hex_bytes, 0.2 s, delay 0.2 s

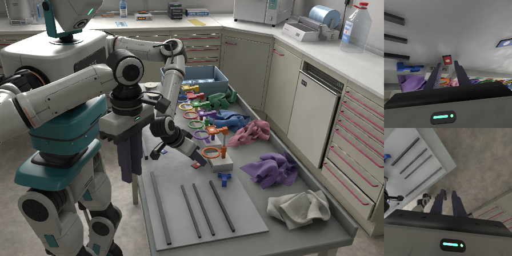R -126 485 640, 0 100 0, -51 0 -86, 24. L 46 703 1021, 47 76 44, -69 0 72, 40. Base. Camera 738, 2 49 87, 100 -3 0

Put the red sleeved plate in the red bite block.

800800800800800800CF48137FF81B800800800AF8800800800
